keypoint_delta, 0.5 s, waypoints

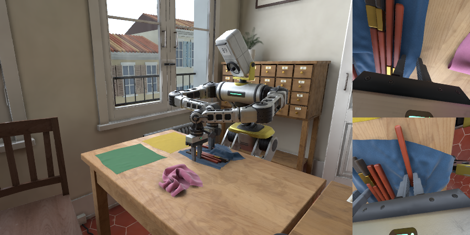R 190 449 1133, -1 100 1, 70 0 72, 11. L 97 455 1009, 0 100 0, -74 0 -68, 28. Base. Camera 1210, 0 24 97, 100 1 0

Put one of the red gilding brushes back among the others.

R500500500504500504496500496 L501507501506500505494500494 B500500500
